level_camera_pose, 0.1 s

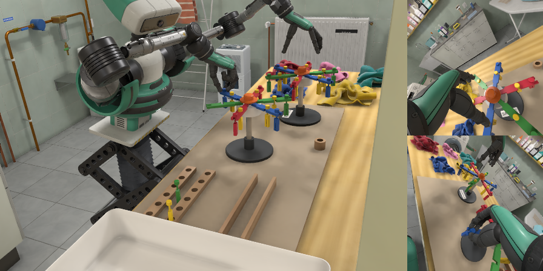R 37 437 1237, 1 100 4, 96 -2 28, 8, tips 15 35 125, 24 57 126, 6 59 126, -10 41 61, -22 40 55. L 324 374 1402, 0 100 -1, -97 0 25, 96, tips 15 12 123, 21 -106 124, 4 -106 125, -13 -107 122, -28 -104 102. Base. Camera 640, -3 44 90, 100 7 0
R509609559501600504596498528008t500500500i500500500m500500500r500500500l500500500 L581593600500600499403500525096t500500500i500500500m500500500r500500500l500500500 B500500500

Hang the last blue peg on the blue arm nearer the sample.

R509609559501600504596498528013t500499500i500503500m500503500r500500501l500499500
